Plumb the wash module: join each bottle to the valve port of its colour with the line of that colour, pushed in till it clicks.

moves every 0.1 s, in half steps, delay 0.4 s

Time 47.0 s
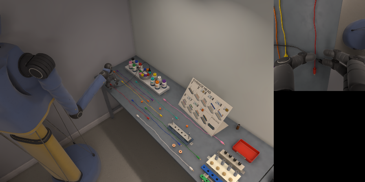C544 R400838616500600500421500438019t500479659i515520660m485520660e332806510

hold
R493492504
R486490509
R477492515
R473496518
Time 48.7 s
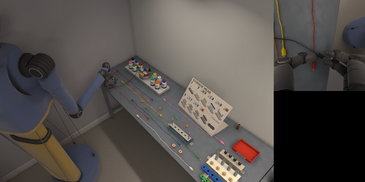C544 R395838620500600500420500439019t500479659i515520660m485520660e332806511

R498494500500572500500e534500488
R498496500500574500500
R498496498500574500500
R498496498500574500500
R496496501502572500500e533496493
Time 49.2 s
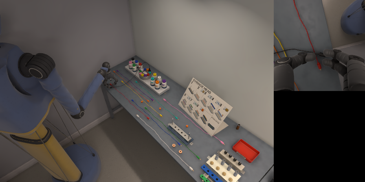C544 R395837620500600500400500490019t500479659i515520660m485520660e339806508

R498496500502574500500
R498496500500574502500
R498496500500574502500
R498496500500574500500
R498496498500574500500e540492495
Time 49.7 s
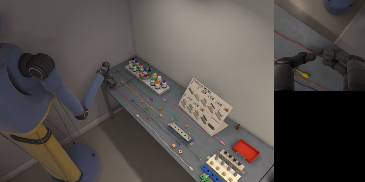C544 R394836621501600500414501551019t500479659i515520660m485520660e349806505

R498496498500574500500
R498496500500574500500
R498498500502574500500
R498496500502574500500
R496496501500574502500
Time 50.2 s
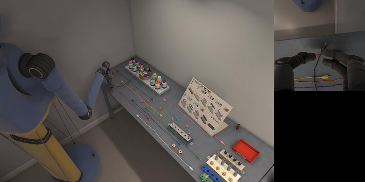C544 R394836621500600500467500595019t500479659i515520660m485520660e359804503

R498496500500574502500e537490508
R496496501500574500500
R498496500500574500500
R498496500500574500500
R498498500500574500500
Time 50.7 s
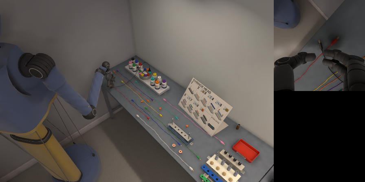C544 R394836621500600500536500593019t500479659i515520660m485520660e368801503

R498498500500574500500e514494507
R498496500502574500500e501498506
R496496501502574500500e497500505
R496496499500574500500e497502505
R498496498500574502500e495502505
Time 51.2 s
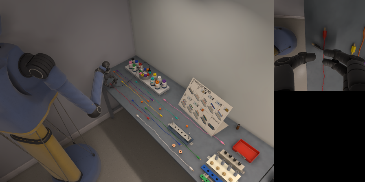C544 R394836622500600499588500547019t500479659i515520660m485520660e377798505

R498498500502576500500e497500505
R496498501502574500500e497500505
R496498501500574500500e497500505
R498498500500574500500e497500507
R498498500500574500500e497500505
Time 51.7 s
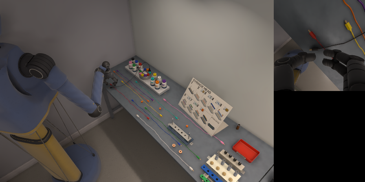C544 R394836622500600500598500479019t500479659i515520660m485520660e377798505

R498498500502574500500e497502505
R498498500502568500500e499500504
R498498498500562500500e499500504
R498498500500552500500
R496500501500540500500e499500506
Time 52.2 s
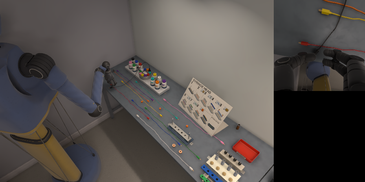C544 R394837623500600500555500417019t500479659i515520660m485520660e377798505

R498500498500528500500
R498500498500518500500
R498500498
hold
R498496498500500500500
